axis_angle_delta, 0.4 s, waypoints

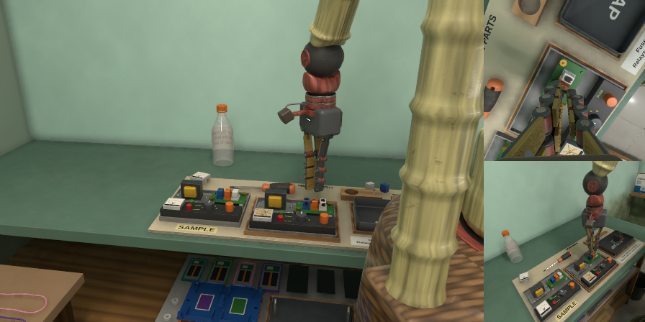R 533 50 975, 0 -1 -100, -99 -16 1, 6. Base. Camera -277 392 1375, 91 -19 -37, -21 -98 -1

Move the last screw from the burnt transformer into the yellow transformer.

position: 4.7 12.3 0.2; rotation: 0.99 -0.10 -0.12 0.5; gripper: 0.0
base: 0.0 0.0 0.0
